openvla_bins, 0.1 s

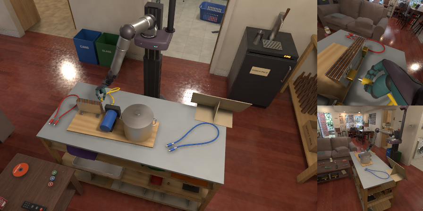R -457 -58 1673, -1 91 42, -96 -12 24, 14, tips 15 29 124, 24 57 126, 7 59 125, -10 43 56, -22 42 51. Base. Camera 1325, 4 -66 -75

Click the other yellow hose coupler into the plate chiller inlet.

128 129 126 128 128 128 0 128 128 128 128 128 128 128 128 128 128 128 128 128 128 128 128 128 128
